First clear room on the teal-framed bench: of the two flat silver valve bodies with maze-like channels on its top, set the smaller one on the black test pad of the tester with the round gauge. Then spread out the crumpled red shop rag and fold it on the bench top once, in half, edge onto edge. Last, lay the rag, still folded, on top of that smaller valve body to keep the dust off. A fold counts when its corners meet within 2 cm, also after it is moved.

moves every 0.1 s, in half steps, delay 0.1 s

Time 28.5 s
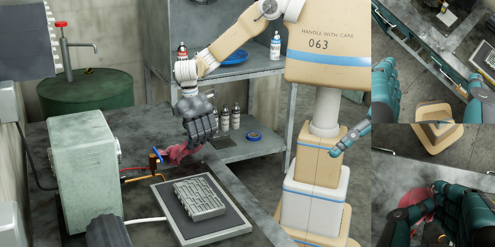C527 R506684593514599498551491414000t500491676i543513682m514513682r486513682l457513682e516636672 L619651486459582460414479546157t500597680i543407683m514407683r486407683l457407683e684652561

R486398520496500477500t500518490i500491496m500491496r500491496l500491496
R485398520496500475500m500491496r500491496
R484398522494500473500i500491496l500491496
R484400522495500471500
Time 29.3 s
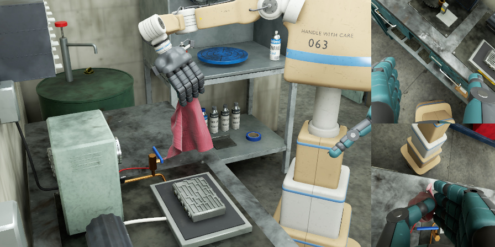C527 R499642600548587493544470415000t500491676i543512682m514512682r486512682l457512682e498595681 L619651486459582460414479546157t500597680i543407683m514407683r486407683l457407683e684652561

R494448513496500485500
R499472508499500492500
hold
R506496503
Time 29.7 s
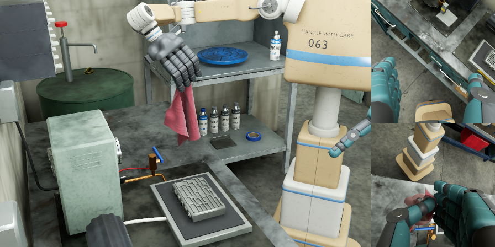C527 R497631602558581492540463416000t500491676i543512682m514512682r486512682l457512682e497589681 L619651486459582460414479546157t500597680i543407683m514407683r486407683l457407683e684652561

hold
hold
hold
hold
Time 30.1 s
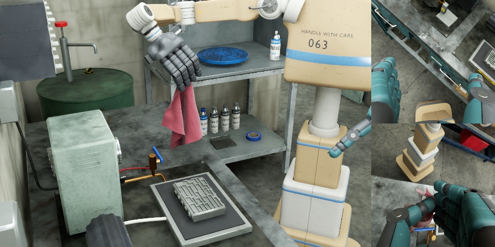C527 R498631602558581492540463416000t500491676i543512682m514512682r486512682l457512682e497588681 L619651486459582460414479546157t500597680i543407683m514407683r486407683l457407683e684652561

hold
hold
hold
hold
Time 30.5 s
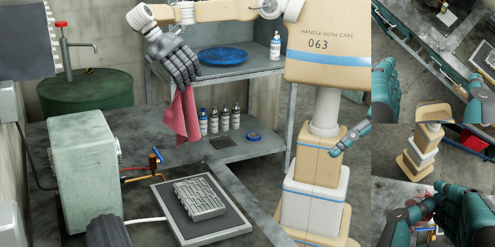C527 R498631602558581492540463416000t500491676i543512682m514512682r486512682l457512682e497589681 L619651486459582460414479546157t500597680i543407683m514407683r486407683l457407683e684652561

R491518517
R480538533
R473552542498502500500
R470554546
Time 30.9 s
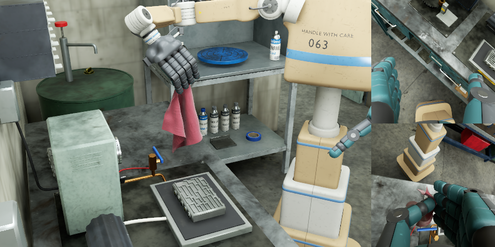C527 R494637606558581492540463416000t500491676i543512682m514512682r486512682l457512682e498589685 L619651486459582460414479546157t500597680i543407683m514407683r486407683l457407683e684652561

R470556546499500504500
R470554546501500508500
R470552544502500512500
R470552546502500512500
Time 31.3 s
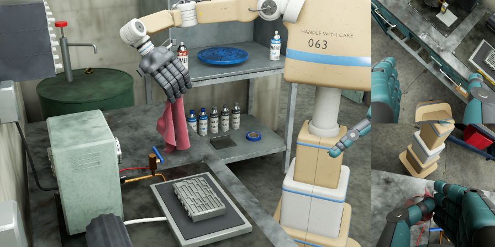C527 R487650615556582491540463416000t500491676i543512682m514512682r486512682l457512682e499590689 L618651486459582460414479546157t500597680i543407683m514407683r486407683l457407683e684652560

R470554546502500512500
R470554548502500512500
R470552548502500514500
R470552546502500514500
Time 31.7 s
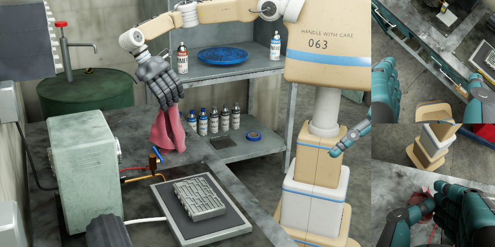C527 R480661624550586492543467416000t500491676i543512682m514512682r486512682l457512682e501592692 L619651486459582460414479546157t500597680i543407683m514407683r486407683l457407683e684652560

R470552546504500515500
R470550546504500515500
R468550547503500519500
R468548547504500523500
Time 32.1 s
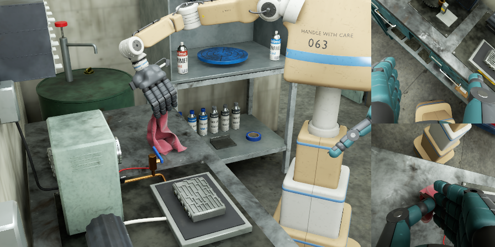C527 R473673633541591493546473415000t500491676i543512682m514512682r486512682l457512682e503594696 L619651486459582460414479546157t500597680i543407683m514407683r486407683l457407683e684652560

R470546548504500525500
R469544550504500527500
R467544549504500525500
R467546549505500521500
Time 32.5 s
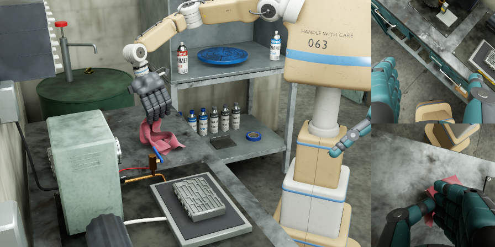C527 R465684643525597496550483415000t500491676i543512682m514512682r486512682l457512682e505593701 L619651486459582460414479546157t500597680i543407683m514407683r486407683l457407683e684652560

R467546549503502517500 L502498500
R465544551501502516500
R467536549502500514500
R470530546502500512500
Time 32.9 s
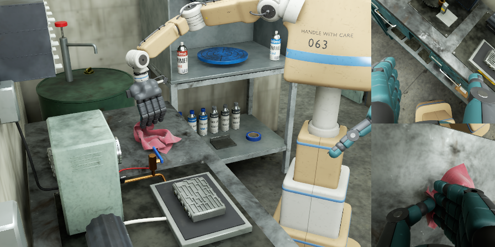C527 R456696655511599498551492414000t500491676i543512682m514512682r486512682l457512682e508598705 L618651486459582460414479546157t500597680i543407683m514407683r486407683l457407683e684652560

R470524544502500512500
R470522544502500512500
R475518540502500512500
R480514533502500511500
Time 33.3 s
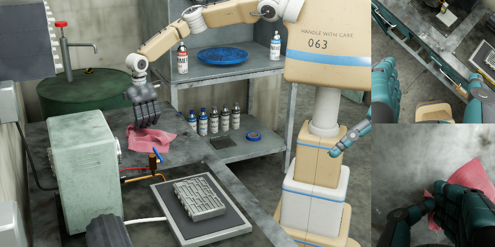C527 R449703664503600499552497414000t500491676i543512682m514512682r486512682l457512682e510601706 L618651486459582460414479546157t500597680i543407683m514407683r486407683l457407683e684652560

R489504518t500516492i500492497m500492497r500492497l500492497
Rt500512495i500494498m500494498r500494498l500494498
Rt500507498i500496499m500496499r500496499l500496499
Rt500504499i500497499m500497499r500497499l500497499
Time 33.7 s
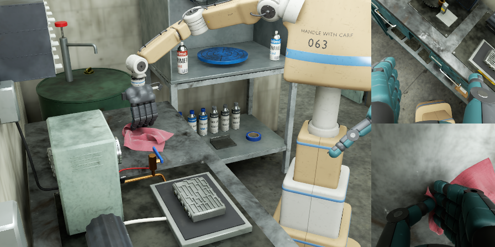C527 R446704668500600500552500414000t500491676i543512682m514512682r486512682l457512682e510602706 L618651486459582460414479546157t500597680i543407683m514407683r486407683l457407683e684652560

R504496503t500505499
hold
R496496512
R482496523
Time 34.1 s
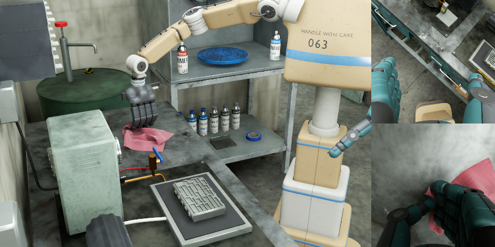C527 R446704668500600500552500414000t500491677i543513683m514513683r486513683l457513683e510602706 L618651486459582460414479546157t500597680i543407683m514407683r486407683l457407683e684652560

R472496534m500496498r500496498
R469498537i500496498
R469496537
R469496539t500507497i500495498m500495498r500495498l500495498
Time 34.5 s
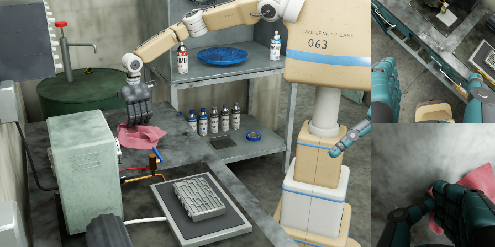C527 R439705675500600500552500414000t500491677i543513683m514513683r486513683l457513683e510604704 L618651486459582460414479546157t500597680i543407683m514407683r486407683l457407683e684652560

R472496536t500505498
R477496531t500507497
R486496520t500509496i500494498m500494498r500494498l500494498
Rt500505498i500496498m500496498r500496498l500496498
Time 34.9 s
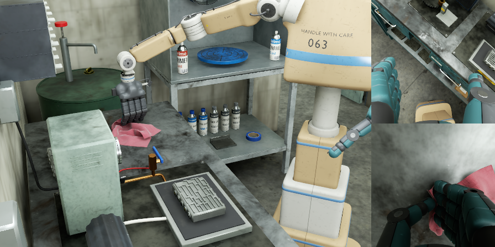C527 R433705682500600500552499414000t500491677i543513683m514513683r486513683l457513683e508606699 L618651486459582460414479546157t500597680i543407683m514407683r486407683l457407683e684652560

hold
hold
hold
hold
Ri500496499m500496499r500496499l500496499
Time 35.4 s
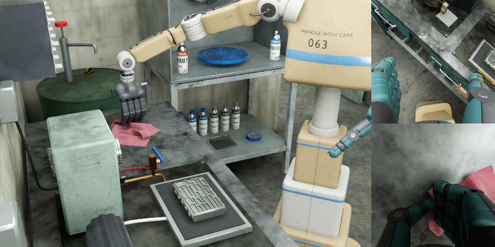C527 R432705682500600500552500414000t500491677i543513683m514513683r486513683l457513683e508607699 L618651486459582460414479546157t500597680i543407683m514407683r486407683l457407683e684652560

Rt500499500i500500499m500500499r500500499l500500499
Rt500489502i500506500m500506500r500506500l500506500
Rt500483504i500510501m500510501r500510501l500510501
Rt500484503i500509501r500509501l500509501
hold
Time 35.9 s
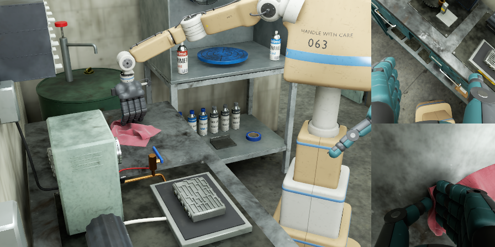C527 R432705682500600500552500414012t500482679i543519683m514519683r486519683l457519683e508607699 L618651486459582460414479546157t500597680i543407683m514407683r486407683l457407683e684652560

Rt500494501
Rm500501500
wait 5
R506494501
hold
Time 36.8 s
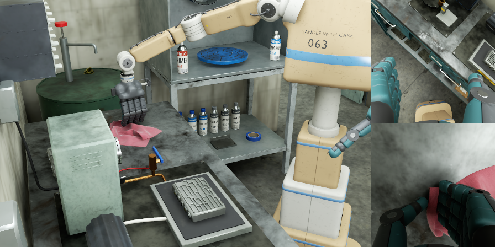C527 R432705682500600500552500414023t500474680i543523684m514523684r486523684l457523684e508607699 L618651486459582460414479546157t500597680i543407683m514407683r486407683l457407683e684652560

hold
R504490503
R504466503t500498500i500501500m500501500r500501500l500501500
R504442499500502500500t500503500i500497500m500497500r500497500l500497500
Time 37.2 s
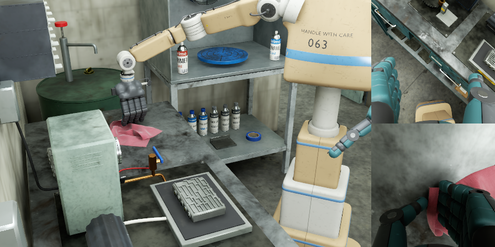C527 R432704682500600500552500414023t500474680i543523684m514523684r486523684l457523684e508606699 L618651486459582460414479546157t500597680i543407683m514407683r486407683l457407683e684652560

R508436479500512500500t500505500i500495500m500495500r500495500l500495500
R509446457500524500500i500495500m500495500r500495500l500495500
R512468427500538500500t500501500i500499500m500499500r500499500l500499500
R514488405498550500500t500511496i500495498m500495498r500495498l500495498
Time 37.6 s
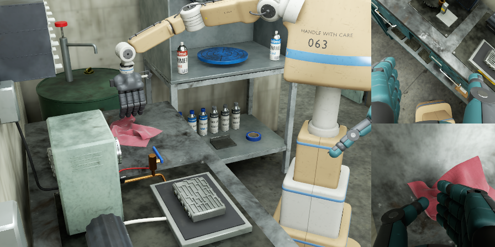C527 R433693676499600501541501409016t500477680i543519684m514519684r486519684l457519684e507597703 L619651486459582460414479546157t500597680i543407683m514407683r486407683l457407683e684652560

R516498395498556500500t500502500i500498500m500498500r500498500l500498500
R515498397498556500500t500507498i500497499m500497499r500497499l500497499
R516498403498554500500t500511496i500495499m500495499r500495499l500495499
R516496416500548500500t500498502i500501501m500501501r500501501l500501501
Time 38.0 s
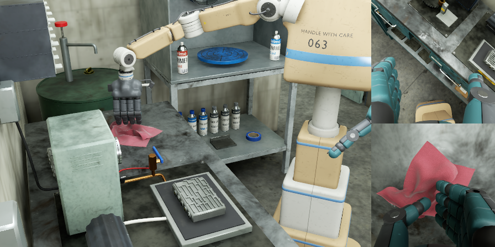C527 R435693653500600500501500400008t500482679i543516683m514516683r486516683l457516683e505603696 L618651486459582460414479546157t500597680i543407683m514407683r486407683l457407683e684652560

R513496433500538500500t500496502
R510496455498526500500i500503501m500503501r500503501l500503501
R506498479498512500500
hold
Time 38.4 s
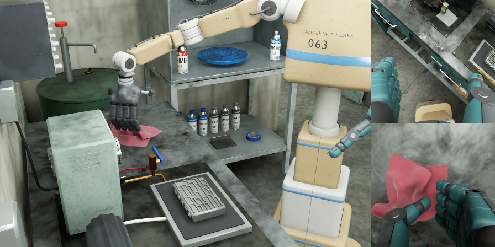C527 R437693640500600501476501403010t500481680i543517684m514517684r486517684l457517684e504609688 L618651486459582460414479546157t500597680i543407683m514407683r486407683l457407683e684652561

hold
hold
hold
hold
R504512501
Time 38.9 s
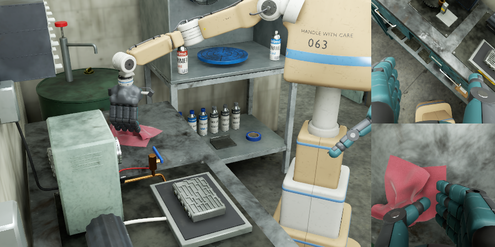C527 R437693640500600500476500403011t500480680i543517683m514517683r486517683l457517683e504610687 L619651486459582460414479546157t500597680i543407683m514407683r486407683l457407683e684652561

R504528503500502500500
R506536501
R504534501
R504534501
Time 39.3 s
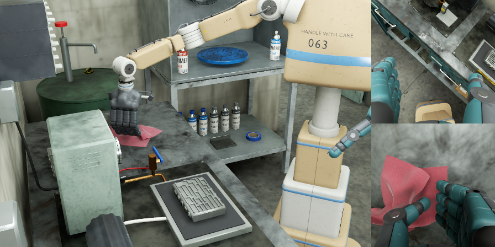C527 R437699640500600500475500403011t500480680i543517683m514517683r486517683l457517683e505613685 L618651486459582460414479546157t500597680i543407683m514407683r486407683l457407683e684652560

R506528503
R506514503
hold
hold
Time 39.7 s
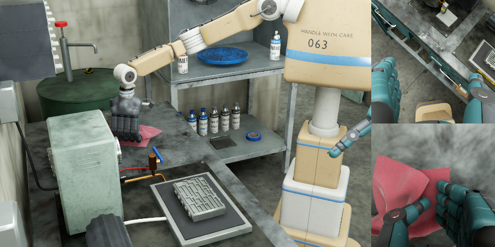C527 R437706640500600500475500403011t500480680i543517683m514517683r486517683l457517683e506618682 L618651486459582460414479546157t500597680i543407683m514407683r486407683l457407683e684652560

R504496501
R506496501500502502500
R522498500500514500500
R541500499500528500500
R551500498500534500500
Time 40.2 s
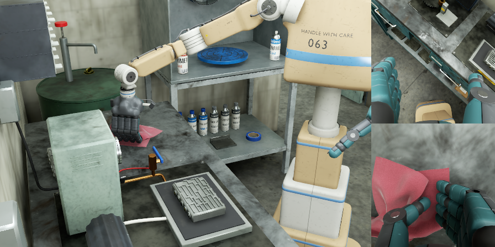C527 R439706640500600500471500404011t500480680i543517683m514517683r486517683l457517683e506618684 L618651486459582460414479546157t500597680i543407683m514407683r486407683l457407683e684652561

R553500499498536500500
R553500499498536500500
R553500497498538500500
R554502495500540500500
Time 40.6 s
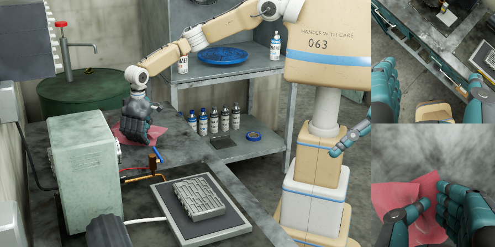C527 R450707639499600500447500415011t500480680i543517683m514517683r486517683l457517683e509617692 L619651486459582460414479546157t500597680i543407683m514407683r486407683l457407683e684652560

R555502497500538498500t500499500
R557502497498538498500
R555500497498538498500t500498501
R555500497498538498500t500497501
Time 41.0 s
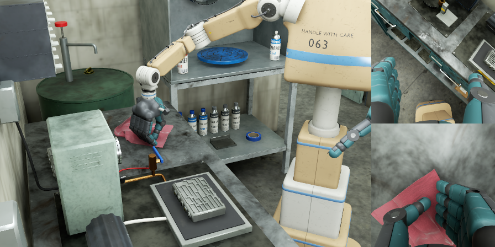C527 R462707638499600500423500436010t500481680i543517683m514517683r486517683l457517683e512615700 L618651486459582460414479546157t500597680i543407683m514407683r486407683l457407683e684652561

R553502499498536498500
R551500498500536500500
R551500500500532500500t500496501
R556500507500520498500
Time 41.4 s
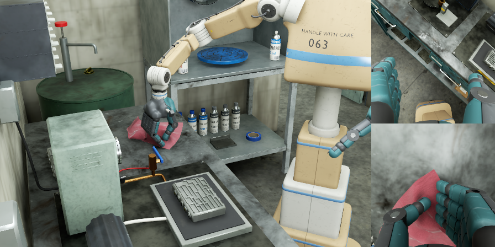C527 R471707637499600500410500456010t500481680i543517683m514517683r486517683l457517683e514614703 L619651486459582460414479546157t500597680i543407683m514407683r486407683l457407683e684652561

R560500516
R563502521
R565502523498500500500
R569500524t500497502
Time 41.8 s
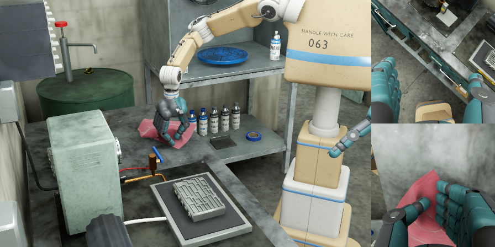C527 R485707640500600501406500465011t500480680i543517683m514517683r486517683l457517683e517611711 L619651486459582460414479546157t500597680i543407683m514407683r486407683l457407683e684652561

R569500524t500496502
R567502523
R567502523
R565502523
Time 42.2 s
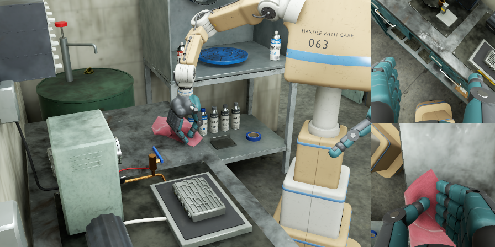C527 R498706643500600500406499465011t500480680i543517683m514517683r486517683l457517683e520608716 L619651486459582460414479546157t500597680i543407683m514407683r486407683l457407683e684652560

R559502520
R536502514
R513500506t500499501
R502500502t500501499
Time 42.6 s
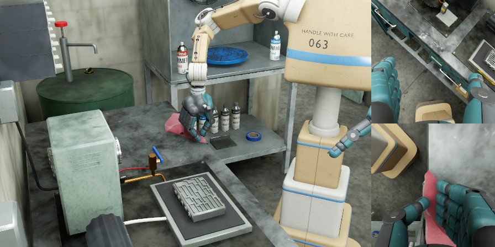C527 R509707647500600500406500465013t500478681i543517683m514517683r486517683l457517683e524607721 L619651486459582460414479546157t500597680i543407683m514407683r486407683l457407683e684652560

Rt500502499
hold
hold
hold
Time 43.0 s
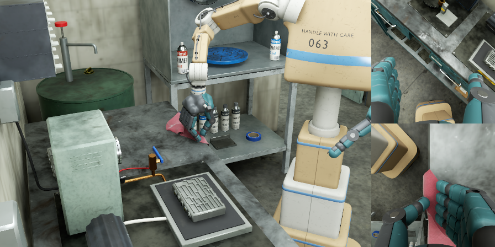C527 R509707647500600500406500465013t500478681i543517683m514517683r486517683l457517683e524607721 L618651486459582460414479546157t500597680i543407683m514407683r486407683l457407683e683652560

hold
hold
hold
Ri500501501m500501501r500501501
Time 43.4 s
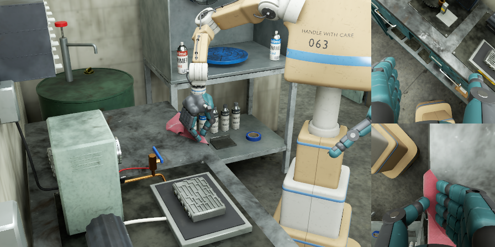C527 R509707647500600500406500465012t500479681i543517683m514517683r486517683l457517683e524607721 L618651486459582460414479546157t500597680i543407683m514407683r486407683l457407683e684652560

hold
hold
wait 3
R500500500
R504500487502506500500
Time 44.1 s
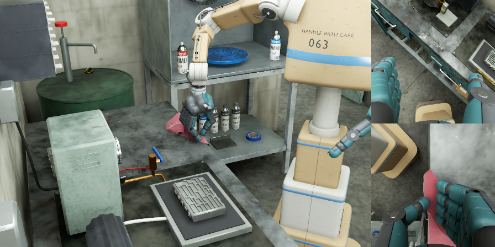C527 R510707647500600500406500465013t500479681i543517684m514517684r486517684l457517684e524607721 L618651486459582460414479546157t500597680i543407683m514407683r486407683l457407683e684652560

R509500469500516500500
R514500456500522500500
R516500452500522500500
R518502450500524498500
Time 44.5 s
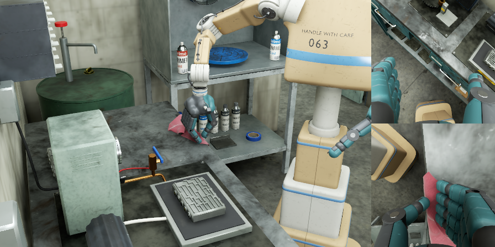C527 R511707642499600500403499475013t500479681i543517684m514517684r486517684l457517684e526615719 L618651486459582460414479546157t500597680i543407683m514407683r486407683l457407683e684652560

R517502450500524498500
R517502450500524500500
R517502450500524500500
R516502452500522498500
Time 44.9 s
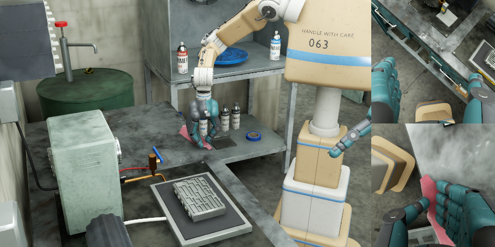C527 R515707630499600500400499494013t500479681i543517684m514517684r486517684l457517684e532633709 L619651486459582460414479546157t500597680i543407683m514407683r486407683l457407683e683652560

R516502456500522498500
R511502471500514500500m500501500r500501500
R506502487
Rt500501500
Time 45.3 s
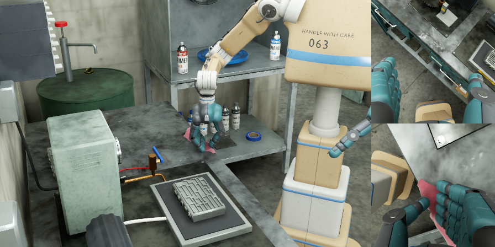C527 R517707623500600500400499507013t500479681i543517684m514517684r486517684l457517684e535640703 L618651486459582460414479546157t500597680i543407683m514407683r486407683l457407683e683652561

hold
hold
Rt500502500
Rt500502499
hold
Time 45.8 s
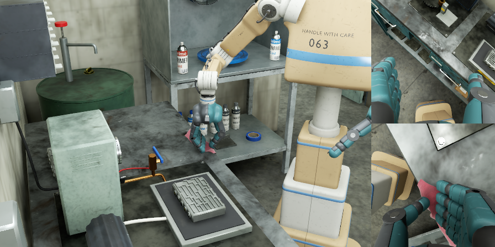C527 R517707622499600500400499507013t500479681i543517684m514517684r486517684l457517684e536641702 L619651486459582460414479546157t500597680i543407683m514407683r486407683l457407683e683652561

R484502497
R461502491500496498500t500502499
R440502486500494500500t500504499
R424502479499494504500t500509498
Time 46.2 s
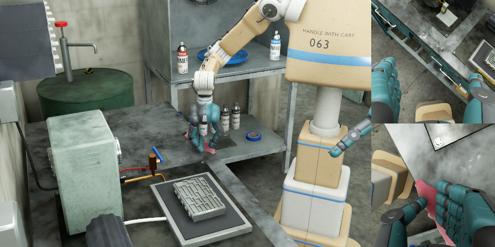C527 R514706622502600501400502505021t500470682i543517683m514517683r486517683l457517683e533639701 L619651487459582460414479546157t500597680i543407683m514407683r486407683l457407683e683652561

R413502475497496506500t500517496
R406502470496498510500t500528493m500501500r500500499
R420506480499498506500t500525494m500499500r500499500
R435500489499496506500t500512497m500499500r500499500
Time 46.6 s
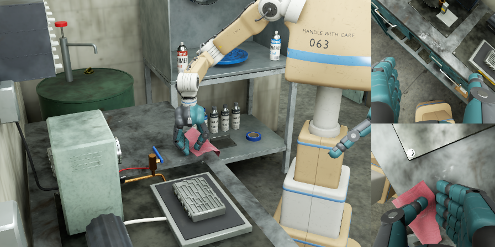C527 R498707617502600501400502501014t500478680i543518684m514518684r486518684l457518684e524635695 L618651486459582460413479546157t500597680i543407683m514407683r486407683l457407683e683652560

R443498501499496506500i500500501
R444498507499494504500i500501500m500501500r500501500
R438498508500492502500t500501500
R434498507500492502500t500499500
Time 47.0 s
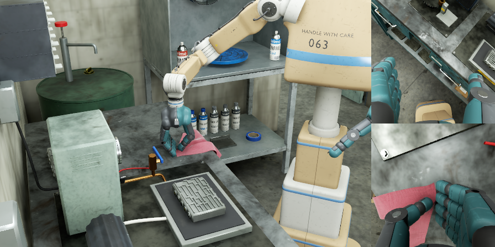C527 R486707617501600500400501496005t500485679i543517683m514517683r486517683l457517683e519632692 L619651487459582460414479546157t500597680i543407683m514407683r486407683l457407683e684652561

R432500507500492502500t500497500
R432500509500492502500t500496501
R433500511500492502500t500496502
R433500511500494502500t500496502
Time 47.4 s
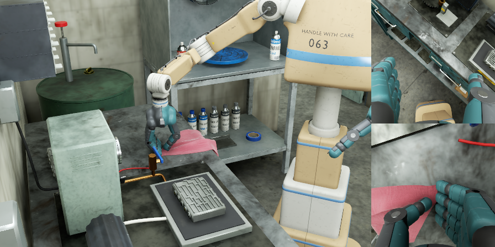C527 R469707618501600500401501490008t500483679i543517683m514517683r486517683l457517683e513628686 L619651486459582460414479546157t500597680i543407683m514407683r486407683l457407683e684652561

R435500511500494502500t500496502
R439502510499492504500t500496501
R456502507499494504500t500496501
R481502505
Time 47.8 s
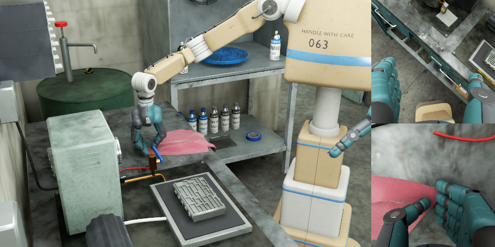C527 R457707620501600500401501485011t500480680i543517683m514517683r486517683l457517683e511626681 L618651486459582460414479546157t500597680i543407683m514407683r486407683l457407683e684652561

Rt500497501
hold
hold
hold
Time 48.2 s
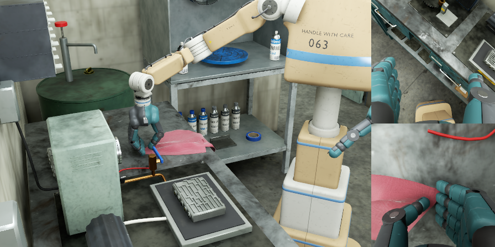C527 R455707620500600500401500485012t500479680i543517683m514517683r486517683l457517683e510626680 L619651486459582460414479546157t500597680i543407683m514407683r486407683l457407683e684652561

Rt500499501
hold
hold
hold
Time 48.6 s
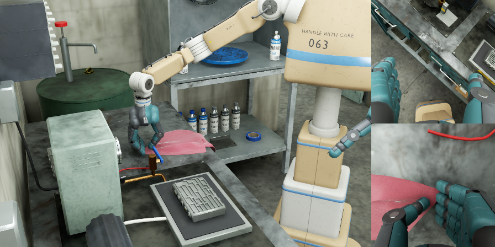C527 R455707620500600500401500485012t500479680i543517683m514517683r486517683l457517683e510626680 L619651486459582460414479546157t500597680i543407683m514407683r486407683l457407683e684652561

hold
R504476503t500495501i500504500m500504500r500504500l500504500
R506456503500498502500t500488501i500510500m500510500r500510500l500510500
R516452503500488502500t500484500i500515500m500515500r500515500l500515500
